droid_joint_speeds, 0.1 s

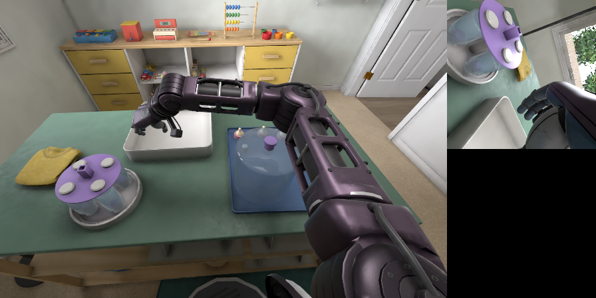R joints 89 31 -86 96 70 -52 -12, 584 -2 186, 45 -11 -89, 28 96 2, 50, tips 13 8 104, 18 71 105, 3 71 105, -11 71 102, -23 73 92. Torso joints 589. Base. Head -24 47. Camera 124 -34 546, 62 -27 -73, -40 -92 0

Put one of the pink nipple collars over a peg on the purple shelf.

[-0.11, 0.29, 0.12, -0.52, 0.73, 0.08, -1.09, 0.37, 0.000, 0.000, 0.000, 0.000, 0.000, 0.000, 0.000, 0.000, 0.000, 0.000, 0.000, 0.000, 0.000, 0.000, 0.000, 0.000, 0.000, 0.000, 0.00, 0.00, 0.00]
